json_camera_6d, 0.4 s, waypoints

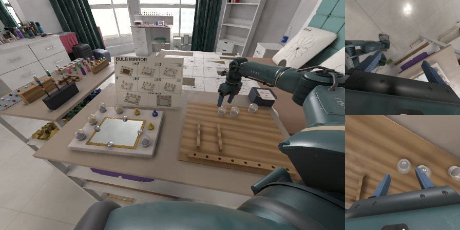R 287 -67 719, -2 73 68, 88 -31 35, 67. L -413 160 181, 0 74 67, -50 -58 64, 110. Base. Head -26 42. Camera 1326, 0 -74 -67
{"right": {"position": [0.287, -0.067, 0.719], "rotation": [-0.468, -0.609, 0.640, 0.883, -0.306, 0.355], "gripper": 0.067}, "left": {"position": [-0.413, 0.160, 0.181], "rotation": [-0.864, 0.340, -0.371, -0.503, -0.583, 0.638], "gripper": 0.110}, "base": [0.000, 0.000, 0.000], "head": [-0.456, 0.733]}

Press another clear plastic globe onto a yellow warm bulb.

{"right": {"position": [0.287, -0.064, 0.724], "rotation": [-0.468, -0.611, 0.639, 0.884, -0.309, 0.351], "gripper": 0.067}, "left": {"position": [-0.413, 0.160, 0.181], "rotation": [-0.864, 0.349, -0.363, -0.503, -0.584, 0.638], "gripper": 0.110}, "base": [0.000, 0.000, 0.000], "head": [-0.455, 0.733]}
